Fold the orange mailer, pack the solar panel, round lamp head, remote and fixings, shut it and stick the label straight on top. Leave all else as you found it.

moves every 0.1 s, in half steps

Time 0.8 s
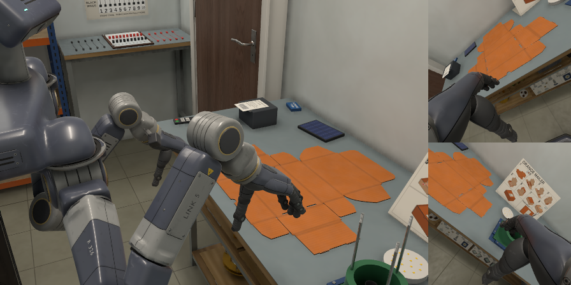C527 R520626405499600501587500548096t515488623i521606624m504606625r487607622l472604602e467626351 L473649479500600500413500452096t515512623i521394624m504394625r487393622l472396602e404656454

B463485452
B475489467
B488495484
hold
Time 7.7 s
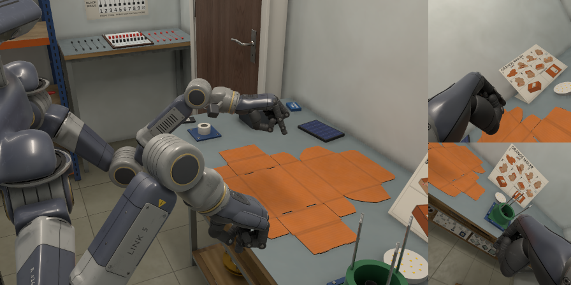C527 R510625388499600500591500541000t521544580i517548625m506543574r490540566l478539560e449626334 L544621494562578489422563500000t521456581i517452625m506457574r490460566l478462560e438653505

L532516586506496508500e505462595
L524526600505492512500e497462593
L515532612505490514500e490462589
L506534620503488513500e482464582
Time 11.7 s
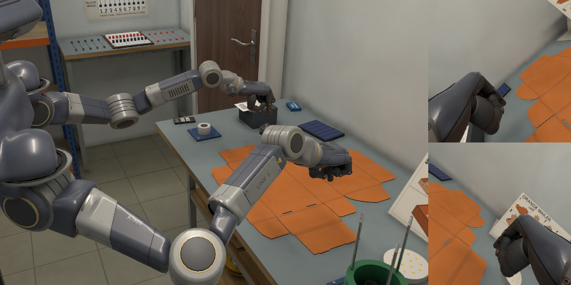C527 R572640467529594519579465551000t521544580i517548625m506543574r490540566l478539560e492626383 L542641567540591510411541478000t521456581i517452625m506457574r490460566l478462560e425633550

R580512563508496488500
R540504530
hold
R500496494501502496500
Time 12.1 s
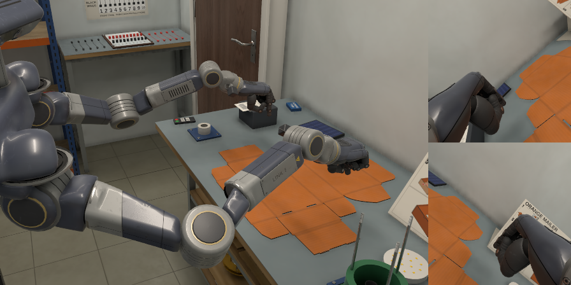C527 R583641475533592523576460552000t521544580i517548625m506543574r490540566l478539560e495624393 L542641567540591510411541478000t521456581i517452625m506457574r490460566l478462560e425633550

hold
hold
R498502499 L498502499
R496512499e501512504 L498512499e502510499
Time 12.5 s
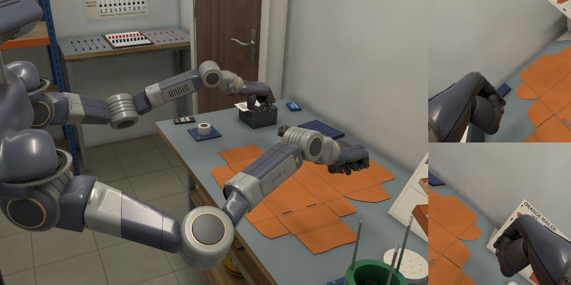C527 R583642475534591523576459551000t521544580i517548625m506543574r490540566l478539560e495625393 L542641567539591510411541478000t521456581i517452625m506457574r490460566l478462560e425633550

R496526499e501526504 L498526499e504526499
R498540499e500540506 L498540499e502538499
R500548500e500546506 L499550498e501544496
R498548499e499544504 L496548499e501544496
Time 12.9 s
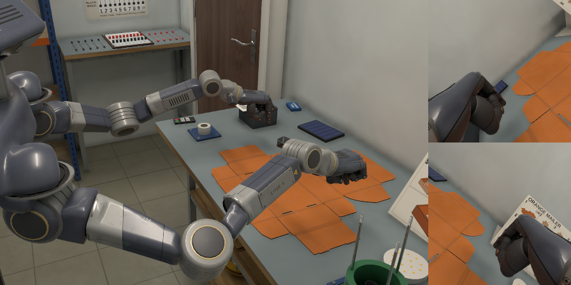C527 R583649475534591523576459551000t521544580i517548625m506543574r490540566l478539560e495633393 L542649567540591510411541478000t521456581i517452625m506457574r490460566l478462560e425641550

R496536499e501538504 L496536499e502538499
R496534499e501538504 L498534499e504536499
R496538499e501540504 L498538499e505538497
R498538499e501538504 L499540498e505538497
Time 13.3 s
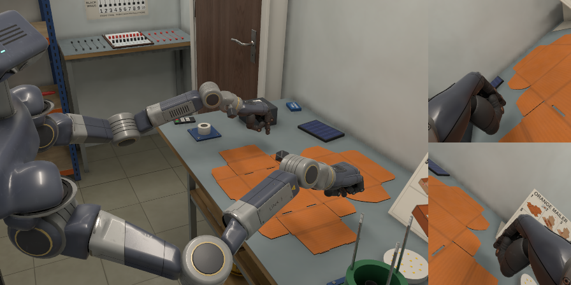C527 R583658475534591523576459551000t521544580i517548625m506543574r490540566l478539560e495642393 L542658567540591510411541478000t521456581i517452625m506457574r490460566l478462560e425650550

R498538499e500538506 L499538498e502538499
R498536499e500538506 L496536499e502536499
R498526499e503532505 L496526499e504530499
R498512499e503518505 L498512499e506518500
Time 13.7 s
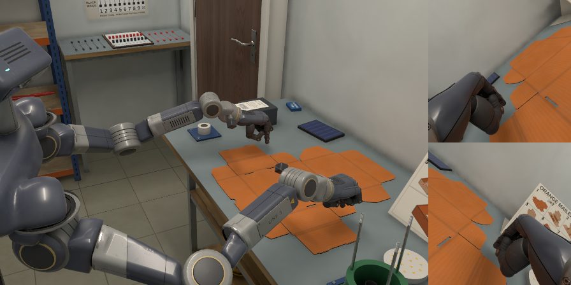C527 R583667475534591523576459551000t521544580i517548625m506543574r490540566l478539560e495650393 L542667567540591510411541478000t521456581i517452625m506457574r490460566l478462560e425659550

hold
hold
hold
hold
